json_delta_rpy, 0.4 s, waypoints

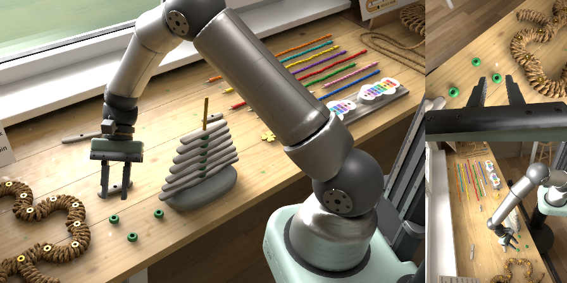R 414 -271 821, 19 65 -73, 96 -29 0, 32. Base. Camera 449 481 1617, -24 -72 -65, -96 26 7

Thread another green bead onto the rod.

{"arm": {"position": {"x": 6.4, "y": 24.3, "z": -44.1}, "rotation": {"roll": 0.0, "pitch": 0.0, "yaw": -0.1}}, "base": {"forward": -0.1, "left": -0.1, "turn_left": 0.0}}
